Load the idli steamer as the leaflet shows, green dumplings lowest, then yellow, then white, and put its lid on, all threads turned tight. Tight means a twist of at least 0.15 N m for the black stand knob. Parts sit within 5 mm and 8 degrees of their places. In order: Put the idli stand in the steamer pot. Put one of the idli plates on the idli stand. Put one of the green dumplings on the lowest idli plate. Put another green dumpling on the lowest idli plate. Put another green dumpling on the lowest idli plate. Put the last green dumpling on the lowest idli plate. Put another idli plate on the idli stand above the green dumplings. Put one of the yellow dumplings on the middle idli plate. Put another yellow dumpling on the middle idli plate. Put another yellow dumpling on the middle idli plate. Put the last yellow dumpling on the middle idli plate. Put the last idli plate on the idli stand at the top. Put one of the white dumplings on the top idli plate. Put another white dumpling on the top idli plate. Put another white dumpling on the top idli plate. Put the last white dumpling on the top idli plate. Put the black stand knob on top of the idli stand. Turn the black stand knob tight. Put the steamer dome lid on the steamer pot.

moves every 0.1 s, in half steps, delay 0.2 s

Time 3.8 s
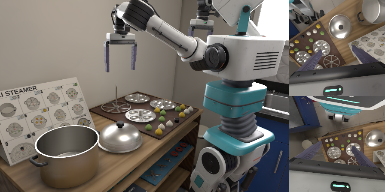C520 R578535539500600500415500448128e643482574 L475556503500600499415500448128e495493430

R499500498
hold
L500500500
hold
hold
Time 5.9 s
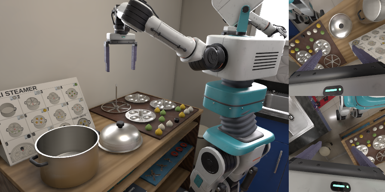C520 R642542576499600499403499474128e711509573 L475556502500600500415500448128e495494429

R537502523501504497500e524496473
R517500513
hold
hold
hold
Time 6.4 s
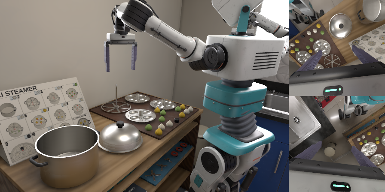C520 R653543583500600499402499479128e718510567 L475556501500600500415500448128e495494429

hold
L497500499
L490500495502496499500
L480502490506494500500
L470504487509492501500
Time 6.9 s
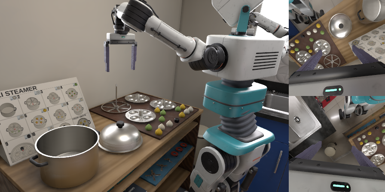C520 R653543583500600500402500479128e718509567 L474556501500600500415500447128e495494429

L460508482511488501500e499524473
L454514478512486498500e500530468
L450518477515484499500e497542467
L445526476516482499500e495554468
L445538476516482497500e494564470
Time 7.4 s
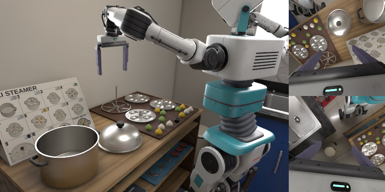C520 R653543583500600500402500479128e718509567 L462559496500599512422508437128e494503421

L447550482517484494500e492574477
L452560491517486494500e494578483
L459570503516488492500e492582494
L467576522514492493500e489588510
L478584539513496494500e486588528
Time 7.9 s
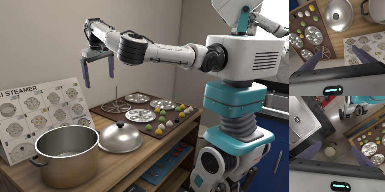C520 R653543583500600500402500479128e718510567 L449574492503596529433524429128e492524415

L489586561513500494500e485582543
L499580583511504494500e487580560
L511570600509508497500e487570572
L521560617507514502500e490556582
L529546629506518504500e490542594
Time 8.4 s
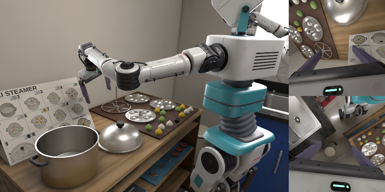C520 R653543583500600500402500479128e718509567 L447598515511591540433536435128e489547429

L536530638505522509500e493528602
L539514639505522513500e497514602
L540500628500518513500e501500603
L536496606491506511500e504488598
L525494580484492508500e508480592
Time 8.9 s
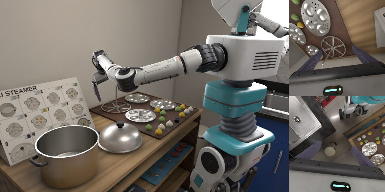C520 R653543583500600500402500479128e718509567 L457603548511591539420532449128e487554458

L517490562480486509500e511472587
L511482551480484511500e514466578
L505474540483482512500e514464567
L501468534486484515500e516466558
L499468528488486515500e516466547
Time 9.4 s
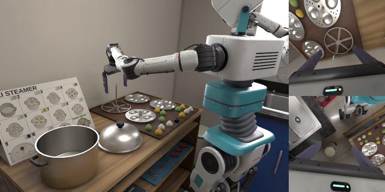C520 R653543583500600500402500479128e718509567 L461599566499597523424514436128e490545482

L497470522492488513500
L495476516495490510500
L498484511496494508500
L498490507
L500496500501498502500
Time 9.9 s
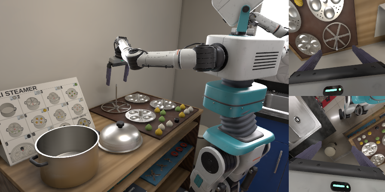C520 R653543583500600500402500479128e718509567 L460592571486598514431501428128e494539492

hold
L500500500500500500500
hold
L501504502500500500460
L498518501500500500460
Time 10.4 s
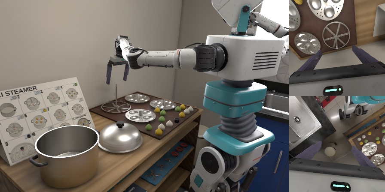C520 R653543583500600500402500479128e718509567 L460591572485598514431500427128e494538492

L496534501500502500460
L496548501
L498552501
L498544501500500500460
L498530501500500500460
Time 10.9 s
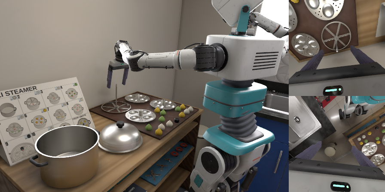C520 R653543583500600500402500479128e718509567 L460602572485598514431500428088e495543492

L500514500500500500460
L500504500500500500460
L500500500500500500479
hold
hold
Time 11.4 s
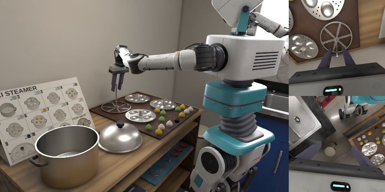C520 R653543583500600500402500479128e718509567 L460605572485598514431500428040e495545492

hold
L500498500500500500460
hold
L500500500
hold
L500496500
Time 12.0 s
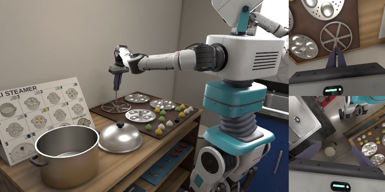C520 R653543583500600500402500479128e718509567 L459605572485598514431500428008e495545492

L500482500
L501462496
L502442480e481476475
R502500499 L503434454
L503434423
L505440397
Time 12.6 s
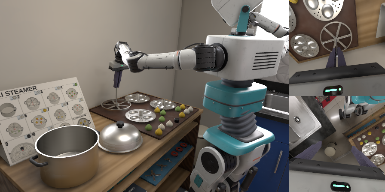C520 R653543584500600500402500479128e718510567 L460596569485598514431500428008e491541486

L507446384
L505448380499498498500
L502454377e484482385
L498458376e493478386
L491462374498498501500e503476385
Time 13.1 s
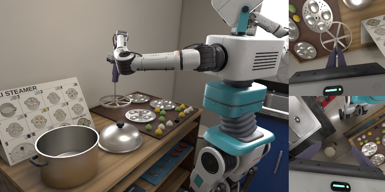C520 R653543583500600500402500479128e718510567 L461581539485598515431500427008e483538456

L485466376e512470386
L481468376
L478470374
L474472374500498500500
L473476376
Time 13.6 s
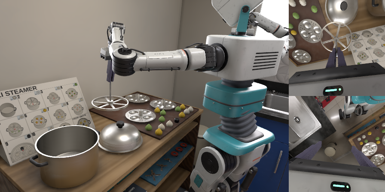C520 R653543583500600500402500479128e718510567 L457571501485598514432500427008e488530424

L469478378
L466480376498498501500
L466482376
L464482377
L462484378498498501500e545488457
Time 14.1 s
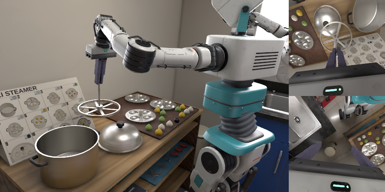C520 R653543583500600500402500479128e718510567 L450566470485598514433500426008e503521400

L462486378e539494466
L464490377500498500500e535496471
L465494379
L466504389
L472514406
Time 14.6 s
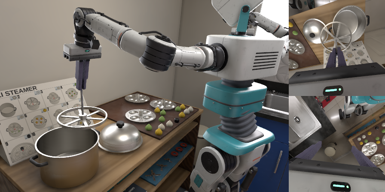C520 R653543583500600500402500479128e718509567 L439563433485598515433501426008e514518391

L483520438
L491520467
L496512489
hold
hold
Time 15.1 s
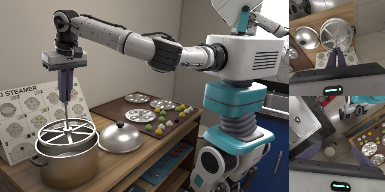C520 R653543583500600500402500479128e718509567 L435568417485598514433500425008e516519390

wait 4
L501496502
hold
hold
L502502499
L506516498
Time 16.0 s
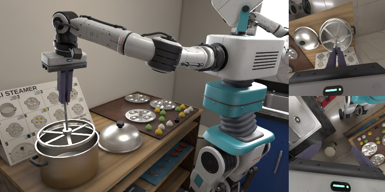C520 R653543583500600500402500479128e718509567 L434568418485598514433500425008e516519390

L508534497499498503500
L505550496
L501562497
L500570500
L503574501
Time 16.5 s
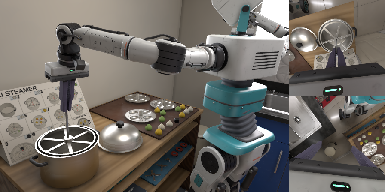C520 R653543583500600500402500479128e718509567 L435581417483598513434499425008e518520388

L502576499
L502574499
L502564499
L502550499
L500532500
